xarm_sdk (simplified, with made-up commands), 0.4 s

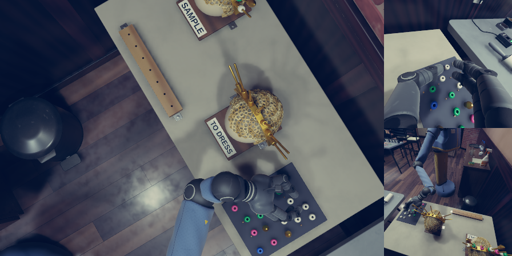R 488 -1033 99, -20 -77 -60, -97 7 22, 20, tips 0 -22 177, 15 21 178, -15 21 178. Base. Camera 574 -757 1520, 9 1 -100, -2 -100 -1
arm.set_servo_cartesian([487.7, -1033.4, 98.6, 159.8, -49.9, -78.5])
arm.set_gripper_position(113)
arm.move_thumb(0.0, -21.9, 176.8)
arm.move_index(15.2, 20.9, 178.3)
arm.move_middle(-15.2, 20.5, 178.3)
base.move(0.0, 0.0, 0.0)

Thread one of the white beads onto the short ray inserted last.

arm.set_servo_cartesian([480.6, -1039.7, 59.6, 153.7, -46.7, -75.3])
arm.set_gripper_position(111)
arm.move_index(15.2, 21.0, 178.2)
base.move(0.1, 0.0, 0.0)
